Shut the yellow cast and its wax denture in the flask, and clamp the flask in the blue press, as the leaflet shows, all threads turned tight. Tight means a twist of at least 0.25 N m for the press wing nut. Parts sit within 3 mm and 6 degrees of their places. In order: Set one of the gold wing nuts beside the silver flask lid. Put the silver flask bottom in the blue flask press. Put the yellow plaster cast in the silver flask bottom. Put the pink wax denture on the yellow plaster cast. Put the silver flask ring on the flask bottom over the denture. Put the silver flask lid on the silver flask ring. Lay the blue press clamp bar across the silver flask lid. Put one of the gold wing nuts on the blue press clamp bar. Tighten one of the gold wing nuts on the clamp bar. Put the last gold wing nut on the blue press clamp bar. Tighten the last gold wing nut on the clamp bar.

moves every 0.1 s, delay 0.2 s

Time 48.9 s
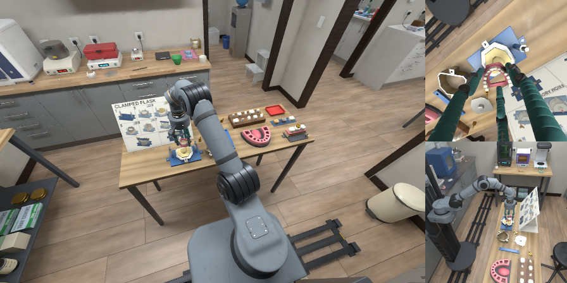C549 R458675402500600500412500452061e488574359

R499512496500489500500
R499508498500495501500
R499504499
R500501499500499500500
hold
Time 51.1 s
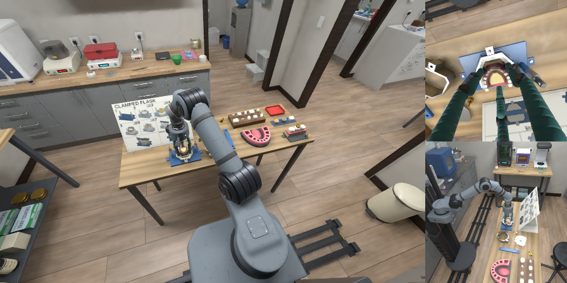C549 R457690398500600501431500427061e485579360

hold
R500500500500500500513
hold
hold
hold
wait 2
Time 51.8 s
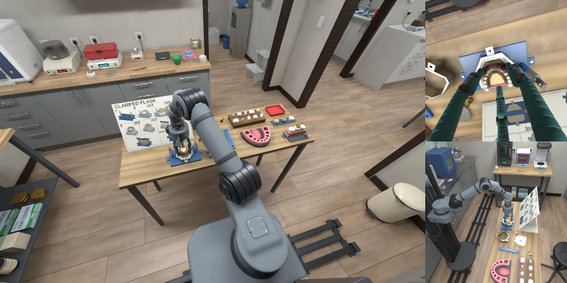C549 R457690398500600501431500427061e485579361

hold
hold
R500499500
R500493500
R500486500
R500483500
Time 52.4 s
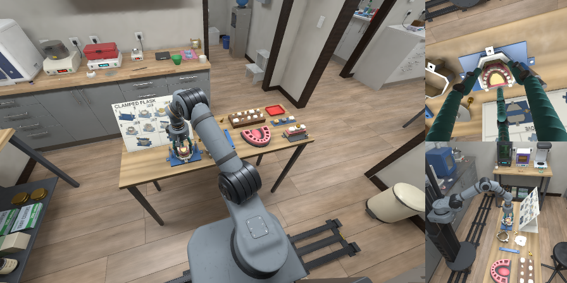C549 R457690398500600501431500427075e485578360

R500484500
R500490500
hold
hold
hold
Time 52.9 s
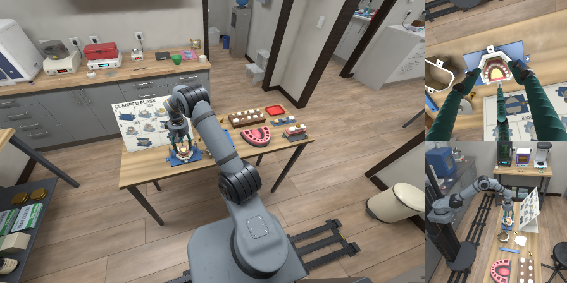C549 R457682398500600501431500427074e486575359

R501489500501500500540
R504478501502499500540
R517473504509497498540
R530476508516495496540
R536485509519495496540
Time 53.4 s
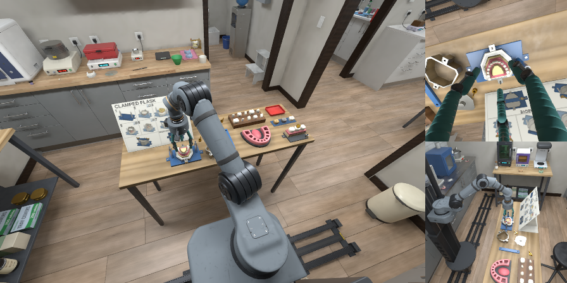C549 R458676398500600504432503427082e488571357

R537496509518495496534
R535504508513494496500
R535508507507494496500
R535509505500494497500
R533509504494495499500
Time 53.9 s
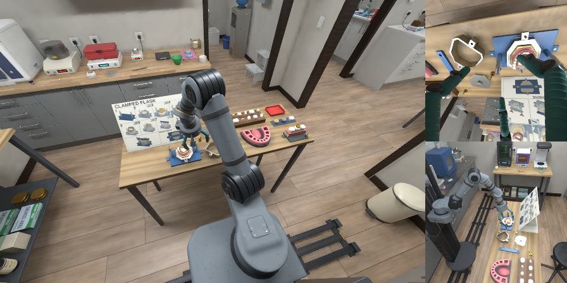C549 R477672403503594534441529425125e497558348

R529510504490496499500
R525511503487496500500
R526514502485496501500
R528517502483495502500
R523520502485495503500
